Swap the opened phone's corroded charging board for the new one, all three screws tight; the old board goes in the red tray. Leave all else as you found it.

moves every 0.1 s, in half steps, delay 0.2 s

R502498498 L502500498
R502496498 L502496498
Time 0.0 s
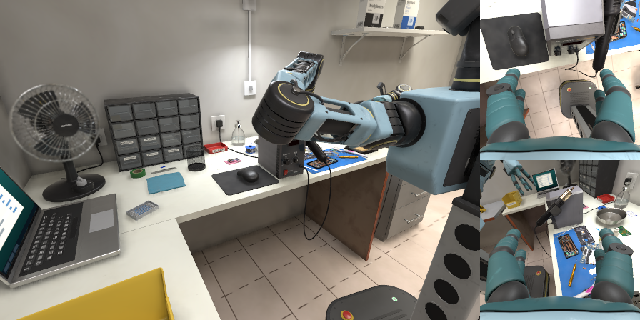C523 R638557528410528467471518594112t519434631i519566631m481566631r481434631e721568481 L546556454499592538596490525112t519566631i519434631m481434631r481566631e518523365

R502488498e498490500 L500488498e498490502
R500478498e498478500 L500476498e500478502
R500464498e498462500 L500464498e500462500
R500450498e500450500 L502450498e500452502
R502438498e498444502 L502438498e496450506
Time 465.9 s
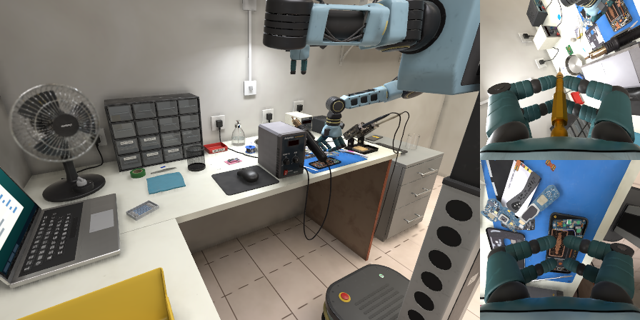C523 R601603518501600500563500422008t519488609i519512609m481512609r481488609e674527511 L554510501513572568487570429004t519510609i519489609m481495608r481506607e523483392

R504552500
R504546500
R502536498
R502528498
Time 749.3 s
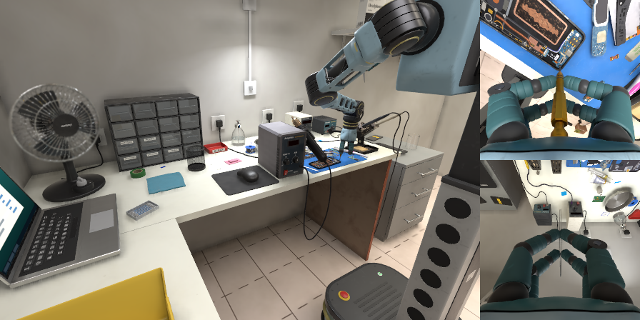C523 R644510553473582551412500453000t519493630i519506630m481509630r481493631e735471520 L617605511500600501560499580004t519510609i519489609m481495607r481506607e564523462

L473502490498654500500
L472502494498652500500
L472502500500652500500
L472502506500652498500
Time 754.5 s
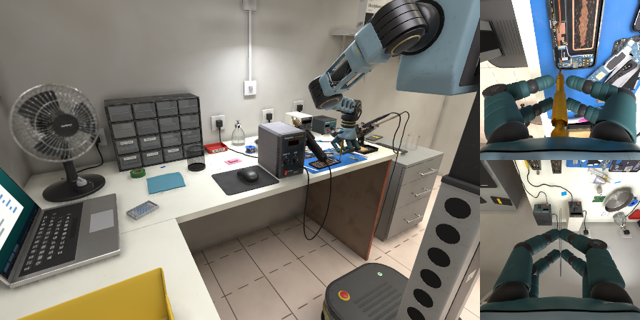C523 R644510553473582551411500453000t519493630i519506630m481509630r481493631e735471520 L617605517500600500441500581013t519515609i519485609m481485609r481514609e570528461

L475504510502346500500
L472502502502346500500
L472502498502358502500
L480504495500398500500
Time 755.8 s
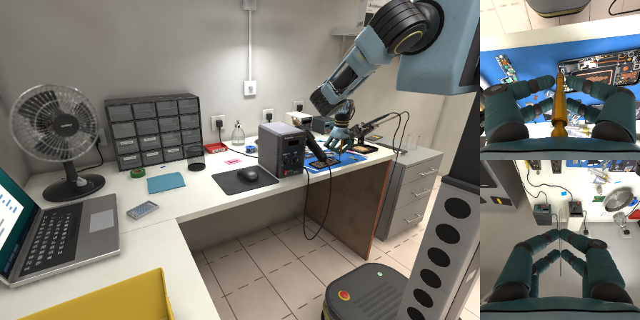C523 R644510553473582551411500453000t519493630i519506630m481509630r481493631e735471520 L611605519500600500406500466009t519513609i519488609m481488609r481512609e571533456

L500504498502504500500t500501500i500500499m500505500r500495500
L500504498502504500500m500505500r500495500
L504502498502532500500t500497499i500504498m500501498r500499499
L512502497502576500500t500495497i500507496m500504496r500497496
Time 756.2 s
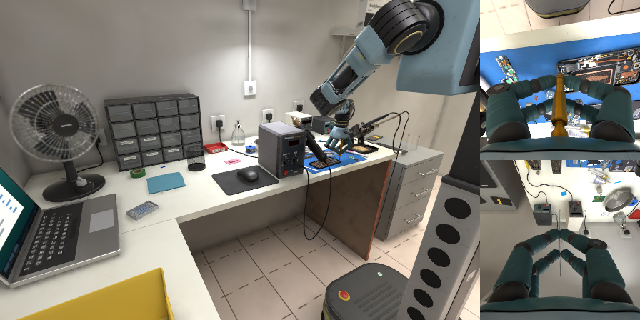C523 R644510553473582551412500453000t519493630i519506630m481509630r481493631e735471520 L611605519501600499405500468008t519512609i519488610m481492609r481507609e571532457

L520502497502616500500t500493495i500510493m500507493r500494493
L524502494500640502500t500494496
L523502490500648502500i500510494
L521502487500650500500i500509494r500494496
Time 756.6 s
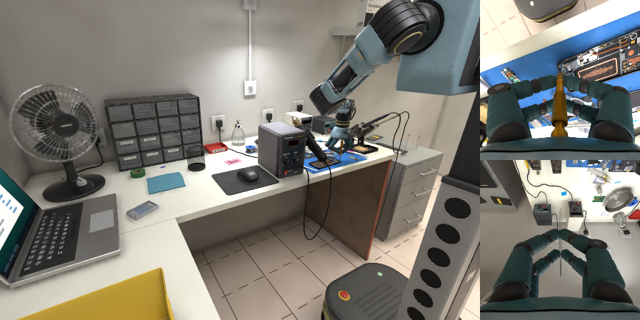C523 R644510553473582551411500453000t519493630i519506630m481509630r481493631e735471520 L613605519501600500400501498005t519511609i519489609m481494608r481506608e570531458

L517502481500652500500
L513502477500652500500
L508502473500652500500
L504502472500652500500
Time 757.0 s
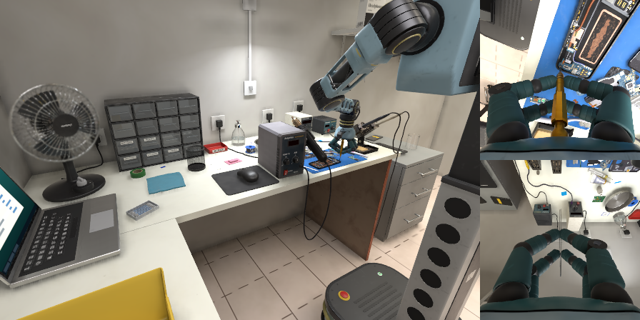C523 R644510553473582551411500453000t519493630i519506630m481509630r481493631e735471520 L617605517500600500437500578004t519510609i519490609m481494607r481506607e570527461

L498502472500652498500
L494502472500652498500
L488502475500652498500
L484502477500652500500
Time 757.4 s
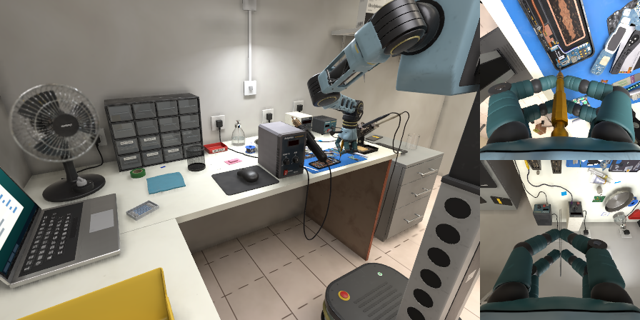C523 R644510553473582551412500453000t519493630i519506630m481509630r481493631e735471520 L618606513500600500515500599004t519510609i519490609m481494607r481506607e566524463

L479502479500654500500
L477502483500654500500
L473502488498652500500
L472502494498652500500
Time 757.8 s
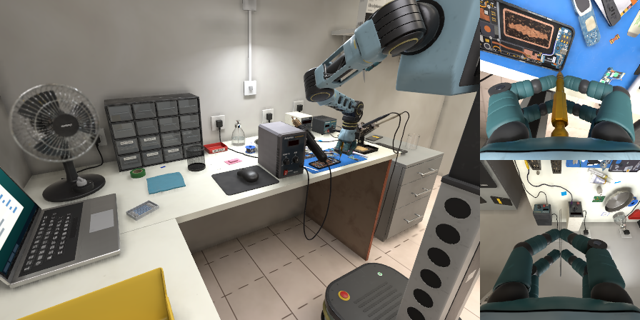C523 R644510553473582551412500453000t519493630i519506630m481509630r481493631e735471520 L615606510500600501583500556004t519510609i519490609m481494607r481506607e562519464

L472502500500652500500
L474502504500652500500
L475502510500652500500
L479502513500652500500
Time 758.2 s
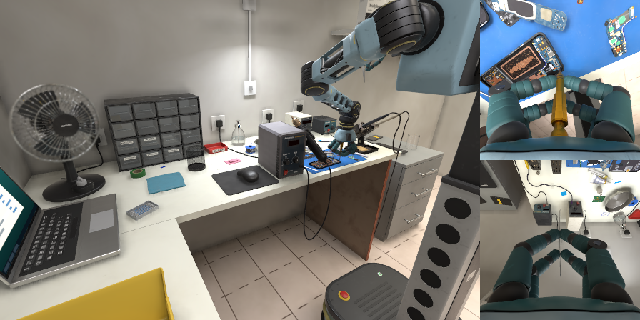C523 R644510553473582551412500453000t519493630i519506630m481509630r481493631e735471520 L612606509500600500599500487004t519510609i519490609m481494607r481506607e560516465

L481502517498652500500
L487502521500652500500
L491502523500652502500
L498502524500652500500
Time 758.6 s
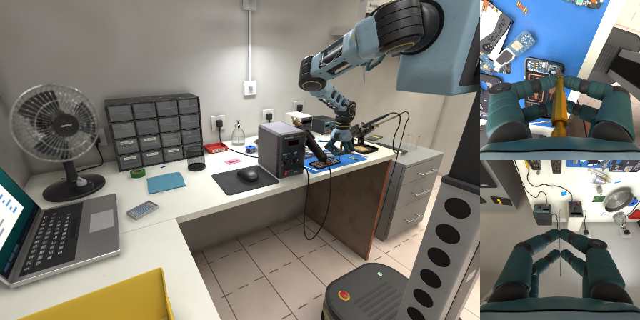C523 R644510553473582551411500453000t519493630i519506630m481509630r481493631e735471520 L608606512500600500549500413004t519510609i519490609m481494607r481506607e560511467

L499502520500624500500
L499502512500580500500
L500502504
hold
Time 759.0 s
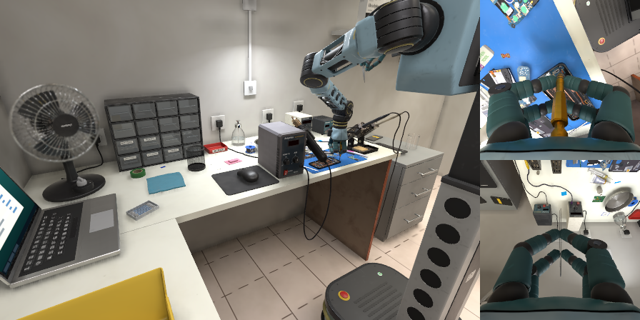C523 R644510553473582551411500453000t519493630i519506630m481509630r481493631e735471520 L608606515501600500482500402004t519510609i519490609m481494607r481506607e562510469

hold
hold
L500498498500500500500
hold
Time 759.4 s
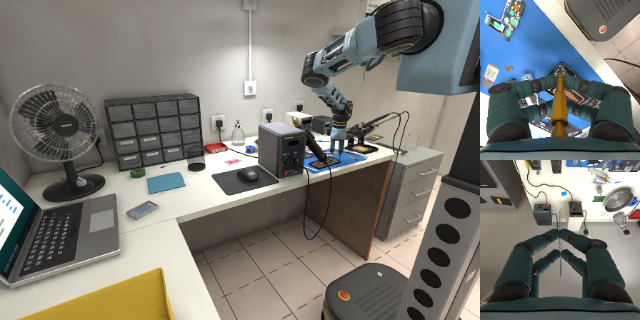C523 R644510553473582551411500453000t519493630i519506630m481509630r481493631e735471520 L608606516501600500466500406004t519510609i519490609m481494607r481506607e563510469

hold
hold
L498502496t500495497i500507495m500505497r500495497
Lt500498499i500503498m500502499r500498499
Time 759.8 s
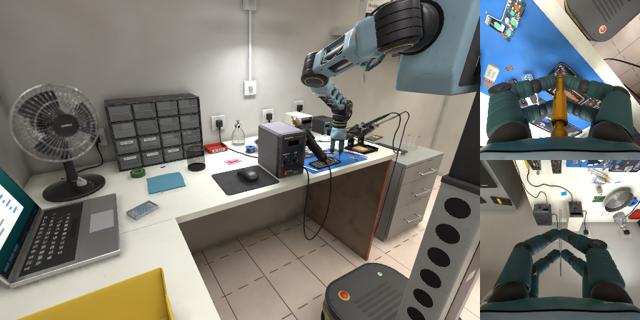C523 R644510553473582551412500453000t519493630i519506630m481509630r481493631e735471520 L608605516501600500466500406004t519510609i519490609m481494607r481506607e563510469

L498504496500498502500t500501500i500499500m500499500r500501500
L498504496500490502500t500503500i500497500m500496500r500504500
L497504490500454502500t500505500i500496500m500495500r500505500
L497502482500414500500
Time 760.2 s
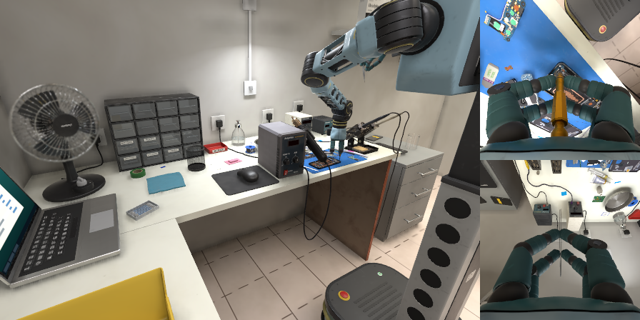C523 R644510553473582551411500453000t519493630i519506630m481509630r481493631e735471520 L608606516500600500467500406008t519512609i519488610m481493608r481507608e563510469

L500502476500380500500t500501500m500496500r500504500
L502502474500364500500m500496501r500503501
L506504474500358500500r500503501
L510504475500358500500
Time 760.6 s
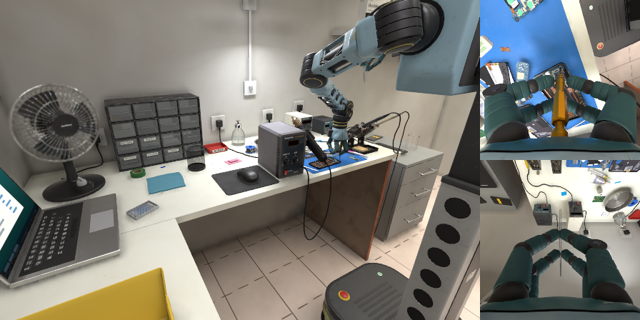C523 R644510553473582551412500453000t519493630i519506630m481509630r481493631e735471520 L608605513501600500519500402013t519515609i519485610m481488608r481512608e561511468

L515502477500358500500r500502501
L519502481500358502500
L519502485500356502500
L521504489500364500500
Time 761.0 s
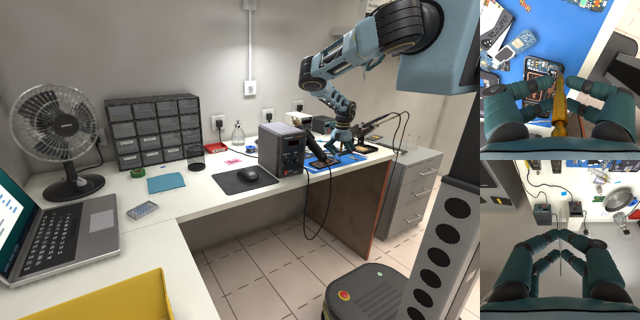C523 R644510553473582551412500453000t519493630i519506630m481509630r481493631e735471520 L609606511501600500576500436013t519514609i519485610m481486609r481514609e559513466

L515504491500400500500
L510502495500442500500
hold
hold
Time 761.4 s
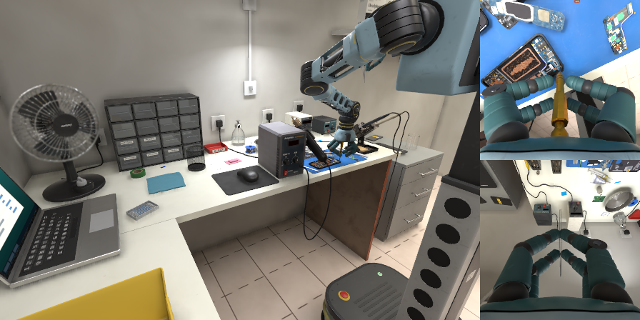C523 R644510553473582551411500453000t519493630i519506630m481509630r481493631e735471520 L612606509500600500600500497013t519514609i519485610m481486609r481514609e560516465

hold
hold
Lt500495500i500506499m500505500r500495500
L498502498500502500500
L498504498500504500500t500495500r500495500
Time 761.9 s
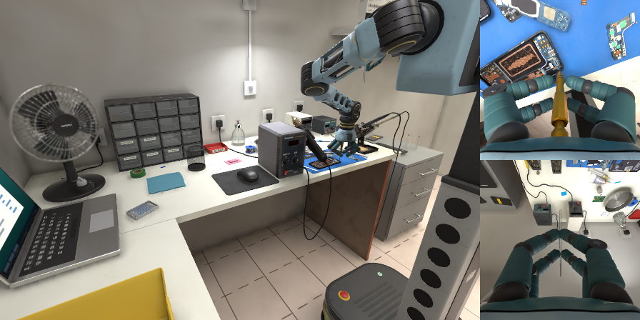C523 R644510553473582551412500453000t519493630i519506630m481509630r481493631e735471520 L613605509500600500600500504013t519514609i519485610m481486609r481514609e560516465

Lt500501500i500500499m500505500r500495500
L498504498498504500500i500499499m500505500r500495500
L496502498498510500500m500505500r500495500
L490502499498546500500t500497498i500504498m500501498r500498498
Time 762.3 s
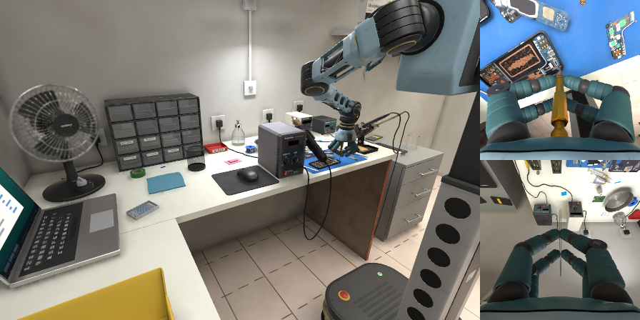C523 R644510553473582551411500453000t519493630i519506630m481509630r481493631e735471520 L613606509500600501600500502007t519511610i519488609m481492609r481508609e560516465

L482502501500586500500t500494497i500508496m500504496r500496496
L478504505500618500500t500493496i500510494m500506493r500493493
L476504508500634500500r500494494
L479502513500640500500t500494496r500494495
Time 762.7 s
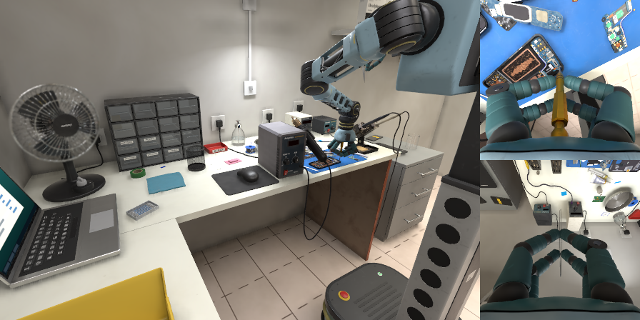C523 R644510553473582551411500453000t519493630i519506630m481509630r481493631e735471520 L611606509500600500597500475005t519510609i519489609m481494608r481506608e560515465

L481502515500642500500m500506496
L487502519500642500500
L489504521500642502500
L495504522500642502500
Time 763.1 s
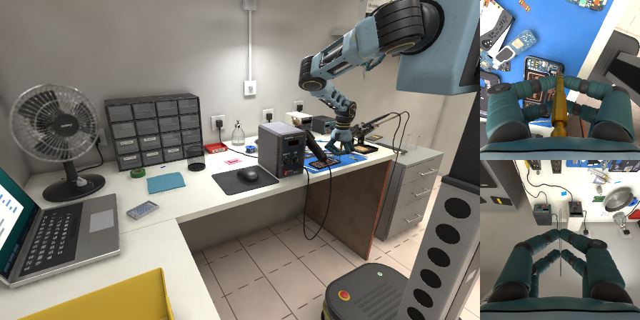C523 R644510553473582551412500453000t519493630i519506630m481509630r481493631e735471520 L609606511500600500562500421004t519510609i519490608m481494607r481505607e559512467

L499502522500636502500
L501502516500600500500
L501504508500558500500
hold
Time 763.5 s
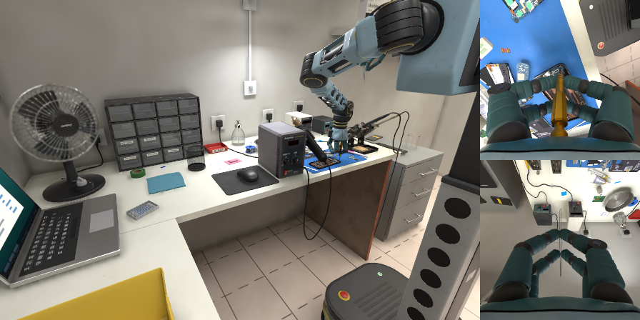C523 R644510553473582551411500453000t519493630i519506630m481509630r481493631e735471520 L608606515500600500490500400004t519510609i519490608m481494607r481505607e562510469

hold
hold
L498502498500502502500
hold
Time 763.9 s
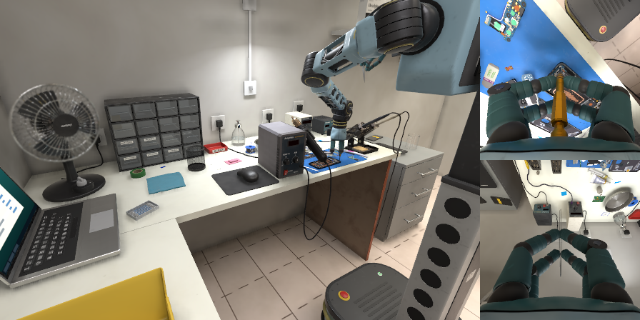C523 R644510553473582551411500453000t519493630i519506630m481509630r481493631e735471520 L608606516501600500466500406004t519510609i519490608m481494607r481505607e563510469

hold
hold
L500500498500500500500
hold
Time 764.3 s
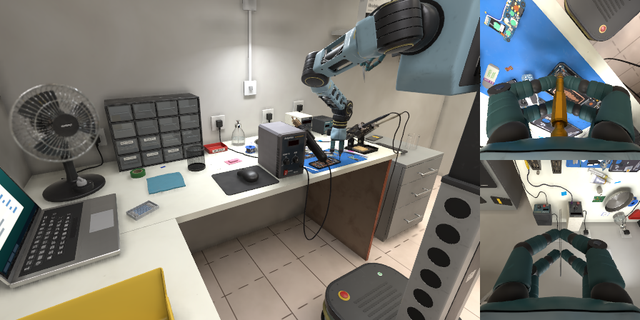C523 R644510553473582551411500453000t519493630i519506630m481509630r481493631e735471520 L608606516500600500465500406004t519510609i519490608m481494607r481505607e563510469

hold
hold
hold
hold
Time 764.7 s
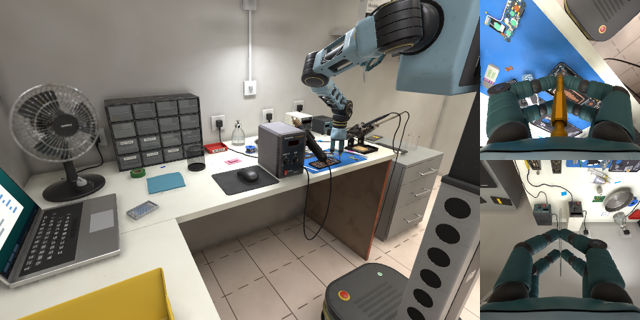C523 R644510553473582551412500453000t519493630i519506630m481509630r481493631e735471520 L608605516500600499465500406004t519510609i519490609m481494607r481505607e563510469

hold
Lm500505496r500495496
Lt500496497i500506496m500503497r500497497
Lt500499499i500502499m500500499r500500499
L498504496502498500500t500501500i500499500m500497500r500503500
Lt500503500i500496500m500495500r500505500
L498504494500486500500t500504500i500496500m500494500r500505500
L497504488500450502500m500496500
L497504482500410502500t500501500i500499500m500496501r500504501
L498504476500380500500m500497501r500504501
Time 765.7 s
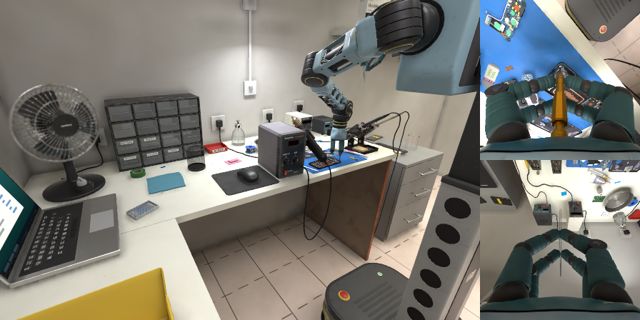C523 R644510553473582551411500453000t519493630i519506630m481509630r481493631e735471520 L608606516501600500467500406010t519513609i519487609m481490607r481510607e563510469

L500504474500364500500
L506504474500360500500m500498501r500502501
L508504475500368500500m500499501
L507504484500404500500r500500501
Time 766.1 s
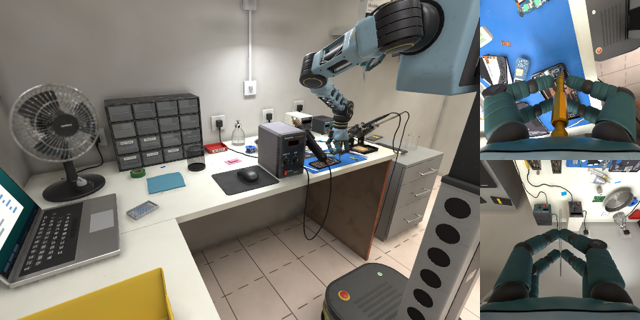C523 R644510553473582551412500453000t519493630i519506630m481509630r481493631e735471520 L608606513501600500521500402013t519514609i519485609m481486608r481514608e561511468

Lm500500501
hold
hold
hold
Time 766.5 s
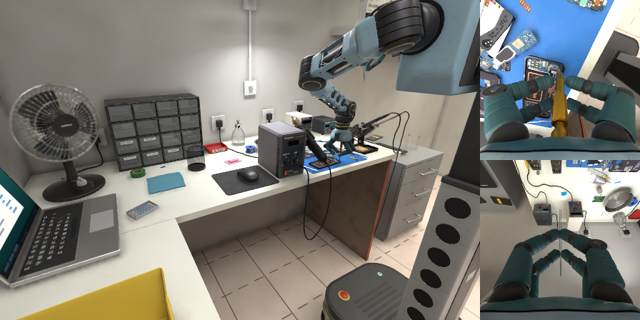C523 R644510553473582551412500453000t519493630i519506630m481509630r481493631e735471520 L609606511501600501571500430012t519514609i519485609m481485609r481515609e559512466

Lt500499500i500501500m500501500r500499500
Lt500495500i500505500m500505500r500495500
L500502496498502502500
Lt500497500i500505500m500505500r500495500
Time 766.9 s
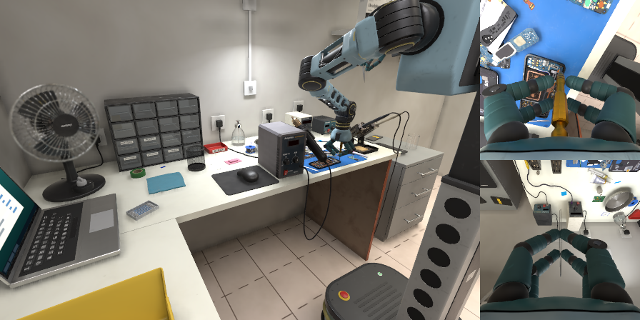C523 R644510553473582551411500453000t519493630i519506630m481509630r481493631e735471520 L609606511501600501573500432012t519514609i519486609m481486609r481514609e559512466

L498504498498504502500t500501500i500499500m500505500r500495500
L498504498500504500500i500500499m500505500r500495500
L496504498500512500500m500505500r500495500
L494504502500546500500t500497498i500504498m500502498r500498498
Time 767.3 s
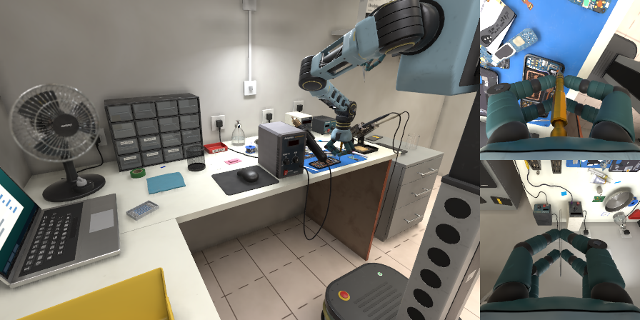C523 R644510553473582551411500453000t519493630i519506630m481509630r481493631e735471520 L609606511500600500572500431008t519512609i519488610m481492609r481508609e559512466

L491504509500586500500t500494497i500508496m500504496r500496496
L491502517500618500500t500493496i500510494m500507493r500493493
L493502520500632500500r500494494
L497502522500638502500i500510494r500494495
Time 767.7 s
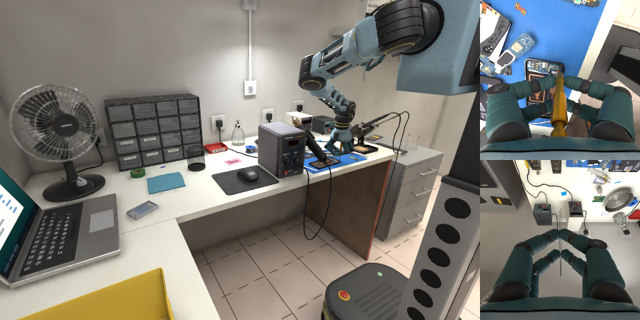C523 R644510553473582551412500453000t519493630i519506630m481509630r481493631e735471520 L608606512501600500551500414005t519511609i519489609m481494608r481506608e560511467

L499502520500632502500
L501502514500598502500i500509494
L502502506500558500500
hold
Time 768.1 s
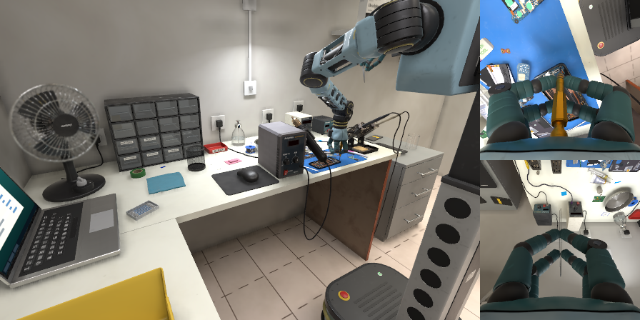C523 R644510553473582551411500453000t519493630i519506630m481509630r481493631e735471520 L608606515500600500490500401004t519510609i519490609m481494607r481506607e562510469

hold
hold
hold
L498492498t500495497i500508494m500505496r500495496
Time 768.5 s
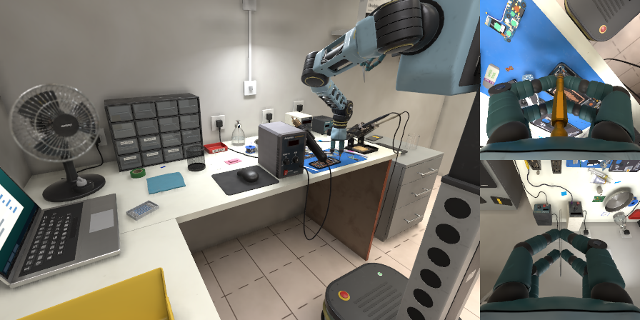C523 R644510553473582551411500453000t519493630i519506630m481509630r481493631e735471520 L608606516501600500465500406004t519510609i519490609m481494607r481506607e563510469

L494482500i500507495m500504497r500496497
L477480514t500496498r500496498
L462486525t500497498i500504497m500502499r500498499
L460496527t500498499i500503498m500501500r500499500
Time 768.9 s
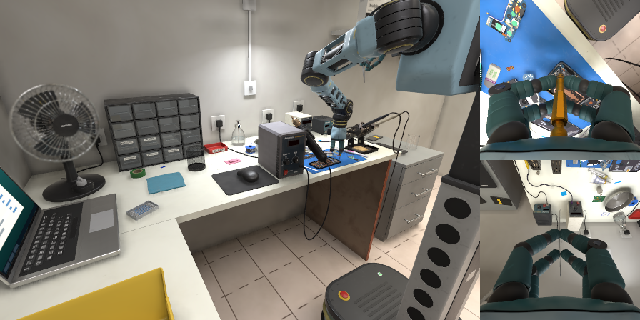C523 R644510553473582551412500453000t519493630i519506630m481509630r481493631e735471520 L608604516500600500465500406004t519510609i519490609m481494607r481506607e563509469

L469504522r500499500
L483506511m500501500
L492504505m500501499r500499499
hold
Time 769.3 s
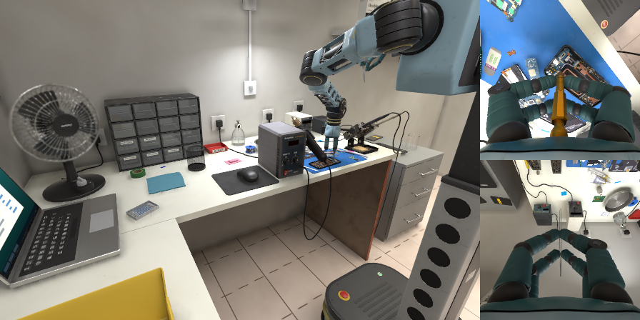C523 R644510553473582551411500453000t519493630i519506630m481509630r481493631e735471520 L602604521500600500465500406006t519511609i519489610m481493609r481506609e562509469

hold
hold
L500502496
L500504496
hold
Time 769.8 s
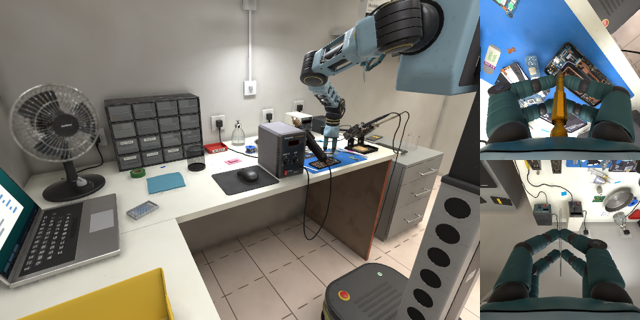C523 R644510553473582551411500453000t519493630i519506630m481509630r481493631e735471520 L602604521500600500465500406006t519511609i519489610m481493608r481507608e562509469

hold
hold
L502498496
L502496496
hold
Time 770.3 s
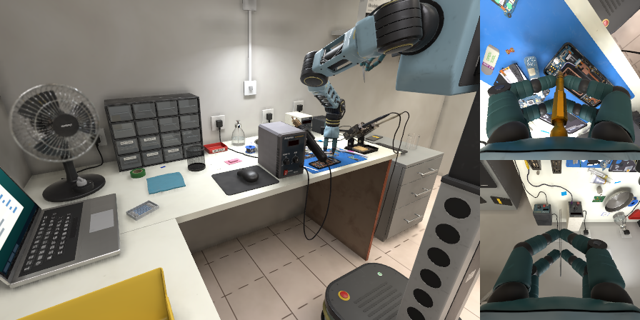C523 R644510553473582551411500453000t519493630i519506630m481509630r481493631e735471520 L602605521500600500465500406006t519511609i519489610m481493608r481507608e562509469

L500500496
hold
hold
hold
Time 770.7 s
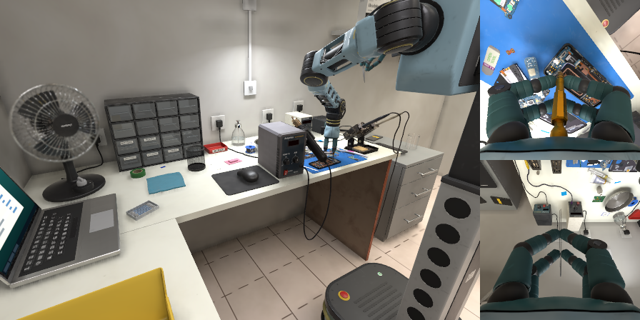C523 R644510553473582551411500453000t519493630i519506630m481509630r481493631e735471520 L602605521500600500465500406006t519511609i519489610m481493608r481507608e562509469

L500498498
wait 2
L500498498
hold
L500500498
L500502498
L500504498
L500504498
hold
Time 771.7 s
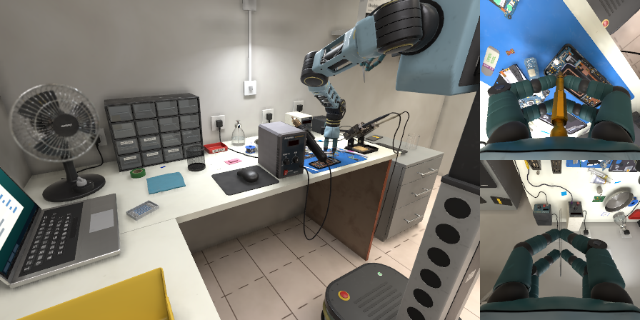C523 R644510553473582551411500453000t519493630i519506630m481509630r481493631e735471520 L602605521500600500465500406006t519511609i519489610m481493608r481507608e562509469

hold
Li500504497
Lt500497498i500505496m500502498r500498498
Lm500503498r500497498
hold
L497502492500474500500t500495496i500508494m500505496r500495496
L497502486500430500500i500509494m500506496r500494496
L497502478500388500500t500494496
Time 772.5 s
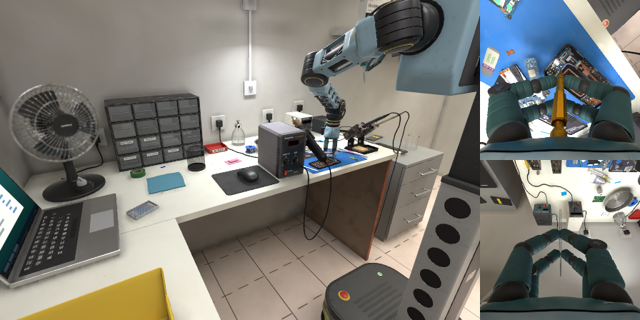C523 R644510553473582551412500453000t519493630i519506630m481509630r481493631e735471520 L602605521500600500467500406005t519511609i519489609m481494608r481506608e562510469

L500502474500362500500
L504502472500352500500
L508502473500348500500
L515502477500346500500
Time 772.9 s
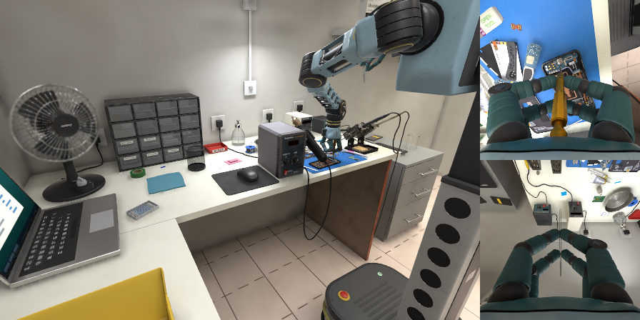C523 R644510553473582551412500453000t519493630i519506630m481509630r481493631e735471520 L602605518501600500531500405004t519510609i519490609m481494608r481506608e560510468

L517502479500346500500
L521502485500346500500
L523502488500346500500
L524502494498346500500
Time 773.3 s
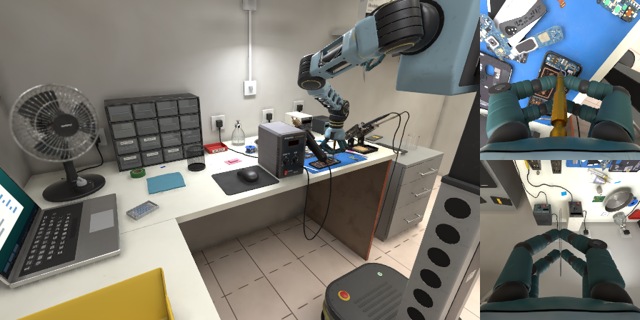C523 R644510553473582551412500453000t519493630i519506630m481509630r481493631e735471520 L604605515500600500586500449004t519510609i519490609m481494608r481506608e559512466

L524502498500346500500
L522502505500346500500
L521502509500346500500
L517502513500346500500
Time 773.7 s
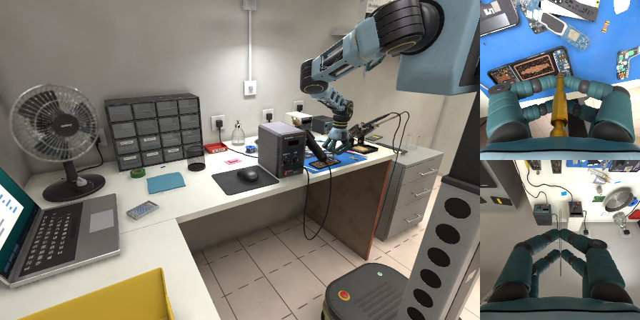C523 R644510553473582551411500453000t519493630i519506630m481509630r481493631e735471520 L608605514500600500595500530004t519510609i519490609m481494608r481506608e560515465

L515502517500348500500
L509502519500348500500
L505502522500346500500
L499502522500346500500
